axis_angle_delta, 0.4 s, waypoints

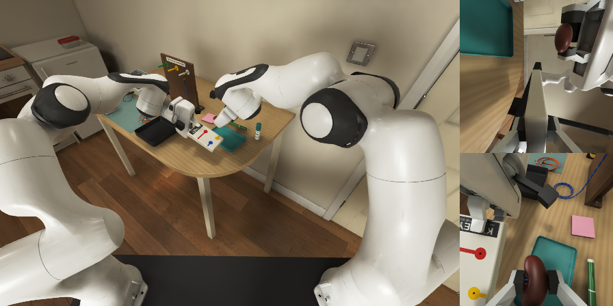R 702 59 958, 23 63 -74, 94 -33 0, 26. L 650 162 933, -48 -83 -29, -15 -25 96, 20. Camera -83 1 1516, 70 1 -71, 1 -100 0

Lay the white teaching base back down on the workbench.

right position: 2.5 -2.6 -6.7; rotation: -0.03 0.03 1.00 3.7; gripper: 0.0
left position: -0.8 -1.4 -2.8; rotation: 0.87 -0.49 -0.01 19.4; gripper: 0.0
